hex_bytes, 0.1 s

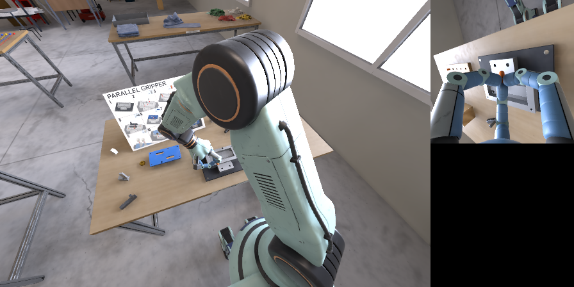R 2 565 304, 59 80 -11, -71 58 41, 4, tips 0 -10 133, 9 5 133, -9 5 133. Base. Camera 658, 0 81 58, 100 0 0

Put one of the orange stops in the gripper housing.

80880E7F678586288EFF9800800800800800800800800800800800800
